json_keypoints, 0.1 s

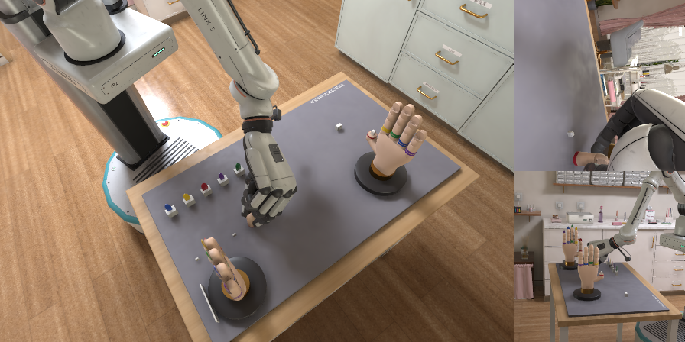R 685 -96 771, -9 -67 -74, 99 -15 2, 2, tips 22 48 176, 23 83 178, 9 62 96, -14 58 85, -30 57 77. Base. Camera 884 -257 1373, -38 37 -85, 79 61 -8
{"arm": {"points": [695.2, -15.8, 859.6, 673.8, -94.4, 770.8, 696.0, -97.8, 771.3], "thumb": [21.7, 48.5, 176.2], "index": [23.5, 82.6, 178.3], "middle": [9.4, 61.9, 95.7], "ring": [-13.6, 58.0, 84.9], "little": [-29.7, 57.0, 76.8]}, "base": [0.0, 0.0, 0.000]}

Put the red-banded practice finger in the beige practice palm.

{"arm": {"points": [696.2, -15.4, 873.7, 675.9, -94.2, 784.9, 695.7, -97.2, 785.3], "thumb": [23.4, 66.0, 169.9], "index": [25.4, 63.6, 171.3], "middle": [9.4, 61.9, 92.6], "ring": [-14.6, 58.6, 81.9], "little": [-29.6, 57.7, 74.6]}}
